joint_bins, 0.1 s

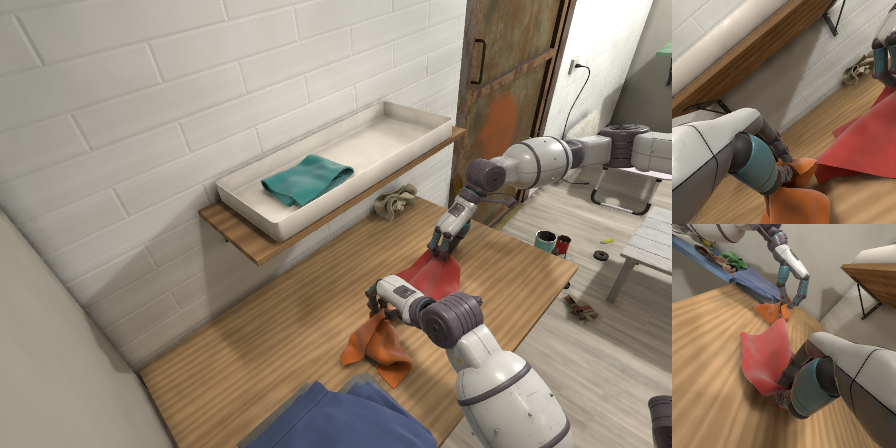R joints 90 57 -63 101 86 -49 -21, 769 -216 62, 11 9 -99, 57 81 14, 1, tips 21 50 152, 28 71 154, 5 71 154. L joints 71 28 -32 101 36 -60 7, 870 81 111, 36 -14 -92, -79 49 -38, 0, tips 22 -51 151, 31 -70 154, 6 -72 155. Torso joints 373. Base. Camera 689 638 844, 36 -71 -61, -92 -37 -11

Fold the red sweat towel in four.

128 129 128 129 129 128 128 0 128 128 128 128 128 128 128 128 128 128 128 128 128 128 128 128 0 128 128 128 128 128 128 128 128 128 128 128 128 128
